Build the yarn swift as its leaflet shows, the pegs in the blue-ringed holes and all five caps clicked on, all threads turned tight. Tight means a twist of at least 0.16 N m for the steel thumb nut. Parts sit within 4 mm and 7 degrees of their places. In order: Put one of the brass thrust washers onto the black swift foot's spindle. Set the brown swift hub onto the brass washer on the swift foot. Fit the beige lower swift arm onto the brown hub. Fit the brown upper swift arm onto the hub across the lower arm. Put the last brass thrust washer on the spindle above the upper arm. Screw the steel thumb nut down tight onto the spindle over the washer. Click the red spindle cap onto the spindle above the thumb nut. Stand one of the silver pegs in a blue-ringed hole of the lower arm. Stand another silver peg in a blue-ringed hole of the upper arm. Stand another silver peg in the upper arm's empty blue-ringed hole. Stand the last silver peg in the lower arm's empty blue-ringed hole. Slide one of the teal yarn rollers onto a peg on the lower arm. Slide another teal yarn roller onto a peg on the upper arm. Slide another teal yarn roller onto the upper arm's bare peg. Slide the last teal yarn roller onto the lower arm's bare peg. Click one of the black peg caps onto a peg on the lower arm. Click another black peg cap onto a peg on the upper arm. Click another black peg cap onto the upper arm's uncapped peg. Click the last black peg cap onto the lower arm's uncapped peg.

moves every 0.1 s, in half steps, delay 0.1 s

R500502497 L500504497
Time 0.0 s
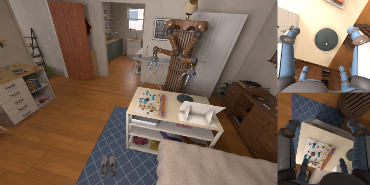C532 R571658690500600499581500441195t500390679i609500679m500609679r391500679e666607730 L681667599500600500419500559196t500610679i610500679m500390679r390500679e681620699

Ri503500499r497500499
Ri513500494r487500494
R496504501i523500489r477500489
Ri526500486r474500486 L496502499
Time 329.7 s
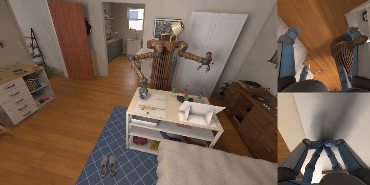C532 R532743600500600500545500411012t500485678i515500678m500517679r483500678e487624672 L815679757500600500505500400196t500610679i610500679m500390679r390500679e761620665

R503492497
R503476497
R511456500
R528440506e481440541 Le531486520
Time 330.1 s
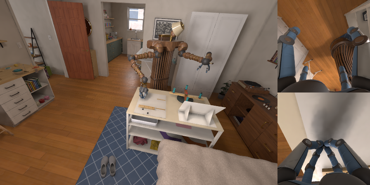C532 R533737600500600500545500411012t500485678i515500678m500517679r483500678e486621672 L815679757500600500505500400196t500610679i610500679m500390679r390500679e761620665

R549434513
R571436517t500515491i480500487m500476485r523500486
R588446520t500517490i477500485m500474483r526500484e494450517
R595454522t500519489i474500483m499471481r528500482e497456508
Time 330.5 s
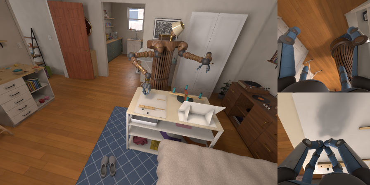C532 R547723604500600499545499411011t500485678i515500678m500516679r484500678e487612669 L815679758500600500505500400196t500610679i610500679m500390679r390500679e761621665

R599462526e500464503
R600464525e504468496
R603474527e507478487
R605474526e510480482
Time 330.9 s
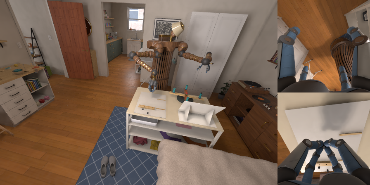C532 R569715610499600500545500411011t500486678i515500678m500516679r484500678e492609660 L815679757500600500505500400196t500610679i610500679m500390679r390500679e761621665

R603476525e517482475
R603482527e521490470
R605480526e528486463
R605480526
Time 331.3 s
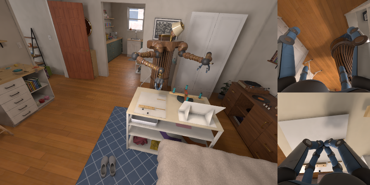C532 R591709616499600500545500411011t500486678i515500678m500516679r484500678e502609646 L815679757500600500505500400196t500610679i610500679m500390679r390500679e761621665

R605480526
R605478526e544492454
R605480526e554490449
R603480525e564488448
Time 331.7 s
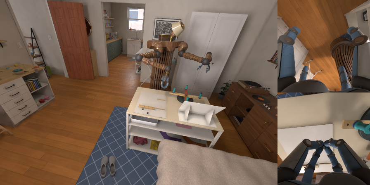C532 R614704623499600500545500411011t500486678i515500678m500516679r484500678e517610630 L815679757500600500505500400196t500610679i610500679m500390679r390500679e761621665

R605480526e567486448
R605480526e577488450
R605480526e584488451
R605480526e588486455
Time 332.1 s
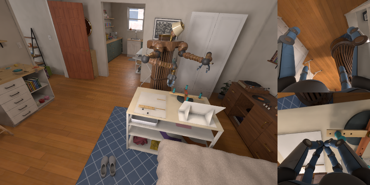C532 R637699629499600500545500411011t500486678i515500678m500516679r484500678e538610617 L815679758500600500505500400196t500610679i610500679m500390679r390500679e761620665

R605480526e595486460
R605480526e596484464
R605478526e602482469
R603482527e605480475
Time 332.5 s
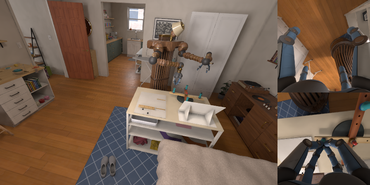C532 R660694636499600500545500411011t500486678i515500678m500516679r484500678e562610608 L816679758500600500505500400196t500610679i610500679m500390679r390500679e761620665

R603484527e609482482
R605482526t499519488i475499483r528501481e605482486
R605488526e609484494
R602490526e606482499
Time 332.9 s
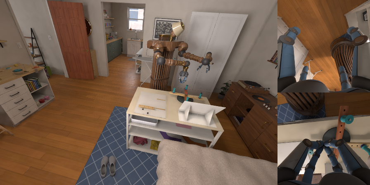C532 R682690642499600500545500411011t500486678i515500678m500516678r484500678e587609605 L816679758500600500505500400196t500610679i610500679m500390679r390500679e761621665

R597496525e600484505
R589502522e593490509
R575514519e578492510
R562522515
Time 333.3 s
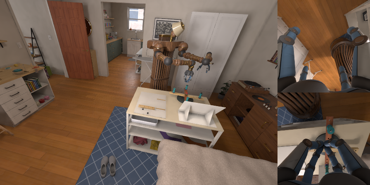C532 R702690648499600500545501411011t500486678i515500678m500516678r484500678e608610606 L816679758500600500505500400196t500610679i610500679m500390679r390500679e761621665

R542530509
R523534503
R508532500
R503522497
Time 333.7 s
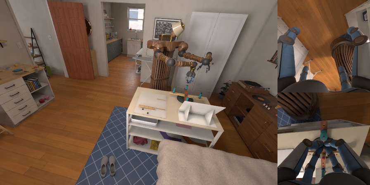C532 R708696650499600500545500411011t500486678i515500678m500516678r484500678e614615607 L816680758500600500505500400196t500610679i610500679m500390679r390500679e761621665

R501514496
R500510497
hold
R500504497
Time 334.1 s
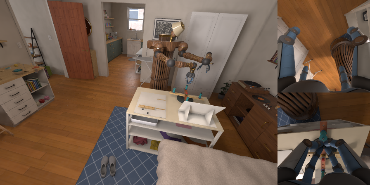C532 R708698649500600500545500411011t500486678i515500678m501516678r484500678e614616607 L816680758500600500505500400196t500610679i610500679m500390679r390500679e761621665

hold
hold
hold
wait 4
R501512507
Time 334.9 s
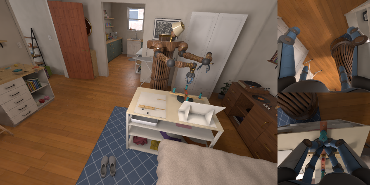C532 R708698649500600500545500411011t500486678i515500678m501516678r484500678e614616607 L816680758500600500505500400196t500610679i610500679m500390679r390500679e761621665

R503522517t499519488i475501483m497471481
R503522514
R501518504e506484500
R500516497e503484500
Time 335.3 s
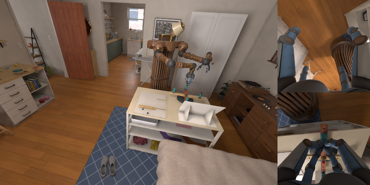C532 R708702652500600500545500411011t500486678i515500678m500517679r484500678e616617608 L816680758500600500505500400196t500610679i610500679m500390679r390500679e761621665

R500512497
R500510497
R500512497
R501514496
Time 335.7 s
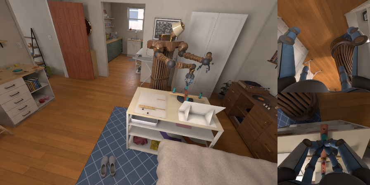C532 R708704652500600500545500411011t500486678i515500678m500517679r484500678e616619608 L816680758500600500505500400196t500610679i610500679m500390679r390500679e761621665

R500516497t499519488i475500484m498471481
R500516497t499519488
R500514497t499519488
Rt499519488
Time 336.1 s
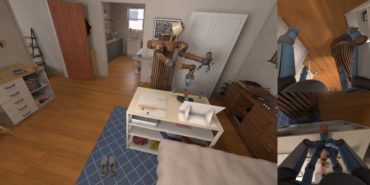C532 R708706652500600500545500411011t500486678i515500678m500516679r484500678e616620608 L816680758500600500505500400196t500610679i610500679m500390679r390500679e761621665

Rt499519488
Rt499519488
Rt499519488
R500504497t499519488
R500508497t499519488
R500514497t499519488
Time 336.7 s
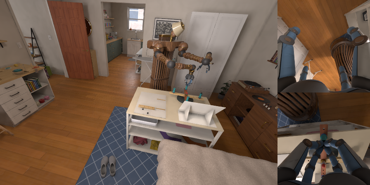C532 R708707652500600500545500411011t500486678i515500678m500516679r484500678e616621608 L816680758500600500505500400196t500610679i610500679m500390679r390500679e761621665

R500516497t499519488
R500516497t499519488
R500516497t499519488
R500520497t498519488
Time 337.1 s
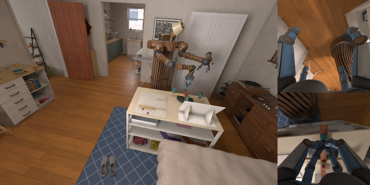C532 R708708653500600500545500411011t500486678i515500678m500516678r484500678e616622608 L816679758500600500505500400196t500610679i610500679m500390679r390500679e761621665

R501522496t498519488
R500522494t498518488
R499522496t500519488i474500482m500471481r528500482
hold
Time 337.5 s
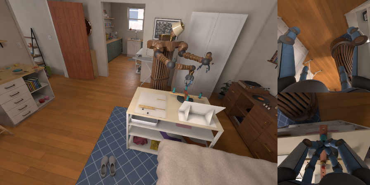C532 R709709653500600500545500411011t500486678i515500678m500516678r484500678e616623608 L816680758500600500505500400196t500610679i610500679m500390679r390500679e761621665

R497518494
R497512494
R499508496e506480500
R499504496
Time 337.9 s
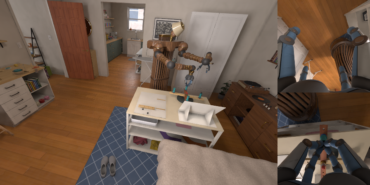C532 R709709652500600500545500411011t500486678i515500677m501516678r484500678e616622608 L816680758500600500505500400196t500610679i610500679m500390679r390500679e761621665

R499502496
R500498497
R500494497
R500494497
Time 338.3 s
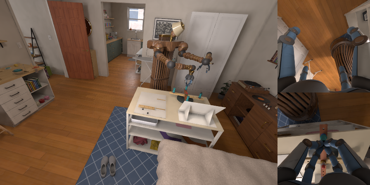C532 R708708652500600500545500411011t500486678i515500677m501516678r484500678e616621608 L816680758500600500505500400196t500610679i610500679m500390679r390500679e761621665

R500494497t500514492i481500488m499479487r521500487
R501494499t500513492i482500489m499479488r520500488
R501496499
R500498497
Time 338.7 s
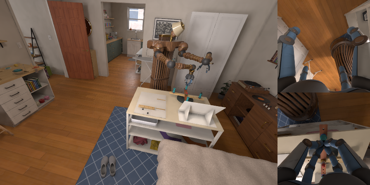C532 R709706652500600500545500411012t500485678i515500678m501516678r484500678e616620608 L816679758500600500505500400196t500610679i610500679m500390679r390500679e761621665

hold
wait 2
R500502497t500507497i490500495m500489495r511500495
Rt500500501i499500500m500499500r501500500
R500500497t500499500i501500500m500501500r499500500
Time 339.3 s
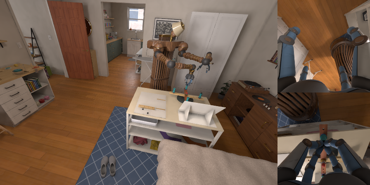C532 R708705652500600500545500411013t500485679i516500678m501517679r483500679e616620608 L816679758500600500505500400196t500610679i610500679m500390679r390500679e761621665

Rt500499499i501500499m500501499r499500499
R501500499t500498499i502500499m500502499r499500499
R501500499t500498499i502500499m500502499r498500499
Rt500493500i507500500m500507500r493500500
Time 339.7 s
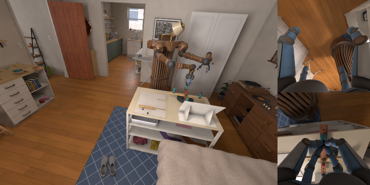C532 R708705652500600500545500411018t500482679i518500678m501519679r481500679e616619608 L816680758500600500505500400196t500610679i610500679m500390679r390500679e761621665

Rm500506500
Ri505500501r496500500
Rt500498500r499500500
R500500497
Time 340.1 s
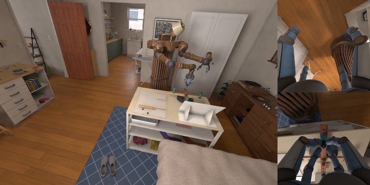C532 R708705652500600500545500411030t500476679i524500678m501525678r475500678e616619608 L816680758500600500505500400196t500610679i610500679m500390679r390500679e761621665

R499486496
R493470490
R470468473e465460490
R447476454e436458487
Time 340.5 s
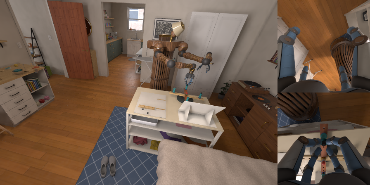C532 R707700651500600500545500411031t500475679i524500678m501525678r475500678e612616607 L816680758500600500505500400196t500610679i610500679m500390679r390500679e761621665

R428486439e417466487
R418496432e405474490
R416502429e398476494
R416506429e398478499
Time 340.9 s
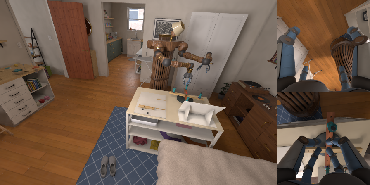C532 R691697638500600500545500411031t500475679i524500678m501525678r475500678e591613604 L816679758500600500505500400196t500610679i610500679m500390679r390500679e761620665

R416508429e398480505
R416508429e394478509
R416510429e400478515
R416512429e402478518
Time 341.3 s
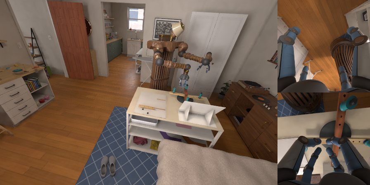C532 R672698623501600500545500411031t500475679i524500678m501525678r475500678e569612606 L816679758500600500505500400196t500610679i610500679m500390679r390500679e761621665

R417514430e399482523
R417510427e401478528
R416516429e406482531
R417510427e412478533
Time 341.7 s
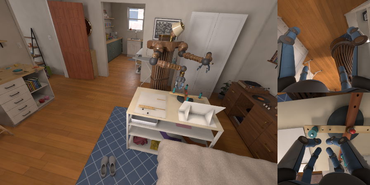C532 R653700608500600500545500411031t500475679i524500678m501525678r475500678e551612611 L816679758500600500505500400196t500610679i610500679m500390679r390500679e761620665

R416514429e415484536
R417512427e415482539
R417512427e419480541
R416512429e423480542
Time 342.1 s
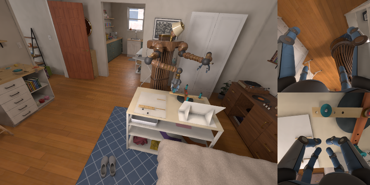C532 R634702593500600500545500411031t500475679i524500678m501525678r475500678e538613617 L815679758500600500505500400196t500610679i610500679m500390679r390500679e761621665

R416512429e425484543
R417512427e432486542
R417512427e435482542
R417512427e438482542
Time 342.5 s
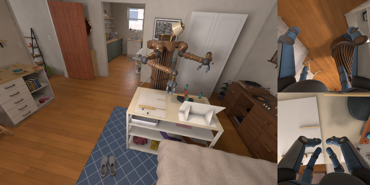C532 R616704578500600501545500411031t500475679i524500678m501525678r475500678e528614622 L815679758500600500505500400196t500610679i610500679m500390679r390500679e761621665

R417512427e442484541
R416514429e449490536
R417512427e450490535
R416512426e453490532
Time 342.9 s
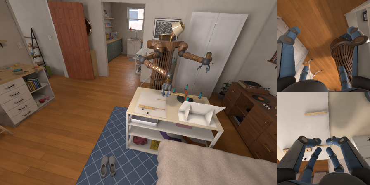C532 R597706563500600501545501411031t500475679i524500678m501525678r475500678e524616625 L815679758500600500505500400196t500610679i610500679m500390679r390500679e761620665

R417512427e459486529
R417512427e464488527
R417512427e467494524
R417514427e472496522 Le530488519
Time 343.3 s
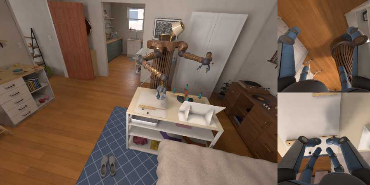C532 R578708548500600501545501411031t500475679i524500678m501525678r475500678e523618626 L815679757500600500505500400196t500610679i610500679m500390679r390500679e761621665

R417516425e477496517
R417518425e483498511
R420528427e487502510
R424530429e491506508
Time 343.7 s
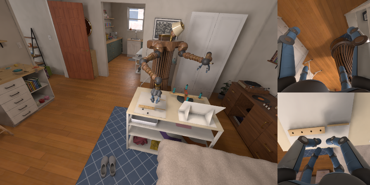C532 R559712534501600501545501411031t500475679i524500678m501525678r475500678e529623622 L815679757500600500505500400196t500610679i610500679m500390679r390500679e761621665

R431536433e499508501
R441544440e500512503
R459550450e496514507
R476552462e486510511
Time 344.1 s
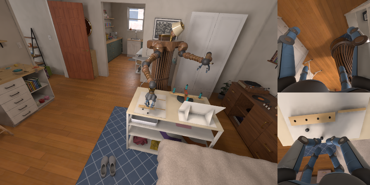C532 R545720522501600501545500411031t500475679i524500678m501525678r475500678e541631617 L815679757500600500505500400196t500610679i610500679m500390679r390500679e761621665

R492550474497500503500e467504518
R499540482
R499528484
R500520486
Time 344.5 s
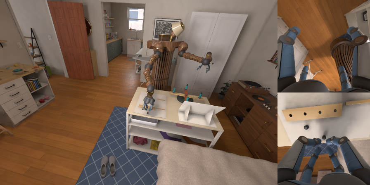C532 R543729520500600500545500411031t500475679i524500678m501525678r475500678e546636615 L815679757500600500505500400196t500610679i610500679m500390679r390500679e761621665

R503514486
R501510487
R500506486
hold
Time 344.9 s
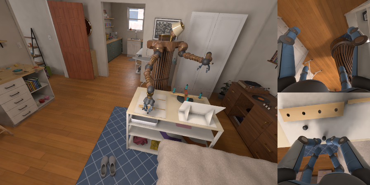C532 R543730520500600500545500411031t500475679i524500678m501525678r475500678e547637615 L815679757500600500505500400196t500610679i610500679m500390679r390500679e761621665

hold
hold
R504516490
R506528492
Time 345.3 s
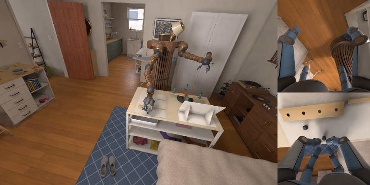C532 R543731520500600500545500411031t500475679i524500678m501525678r475500678e547638615 L815679757500600500505500400196t500610679i610500679m500390679r390500679e761621665

R504538490
R501538487
R500536486
R500532486
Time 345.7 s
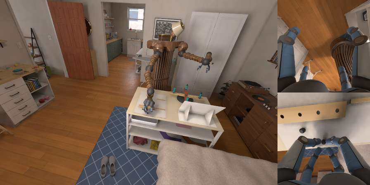C532 R544738521500600500545500411031t500475679i524500678m501525678r475500678e550642615 L815679757500600500505500400196t500610679i610500679m500390679r390500679e761621665

R499524484499500501500
R494520483
R493518484
R496514484
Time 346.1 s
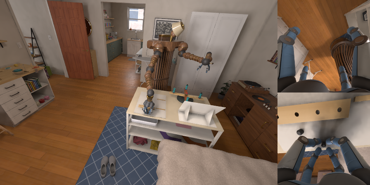C532 R544742521500600499546499411031t500475679i524500678m501525678r475500678e552644615 L815679757500600500505500400196t500610679i610500679m500390679r390500679e761621665

R494510483500502500500
hold
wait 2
Rt500504500i496500500m499496500r504500500
hold
